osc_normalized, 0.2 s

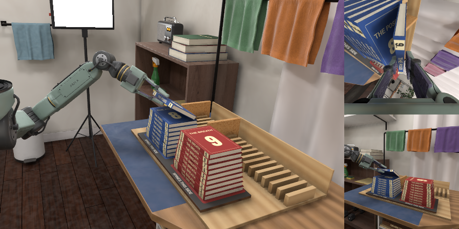R 743 134 208, 68 -58 -45, 55 0 84, 20. Base. Camera 339 -748 526, 42 83 -36, 90 -43 5

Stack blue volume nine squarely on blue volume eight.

[0.000, 0.000, 0.000, 0.000, 0.000, 0.000, 0.45, 0.000, 0.000, 0.000]
